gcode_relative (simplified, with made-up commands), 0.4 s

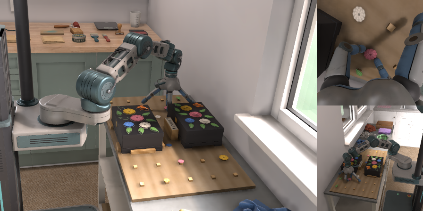R 596 237 39, 0 0 -100, 23 97 0, 41, tips 0 -30 158, 124 0 138, 0 30 158, -124 0 138. Base. Camera 45 -1431 837, 26 87 -42, 96 -26 7

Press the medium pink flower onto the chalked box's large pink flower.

G91 G1 X0.0 Y0.0 Z0.0 A0.0 B0.0 C0.0 S24.2
M100 (thumb) 0.0 5.6 0.1
M100 (middle) 0.0 -4.3 0.0
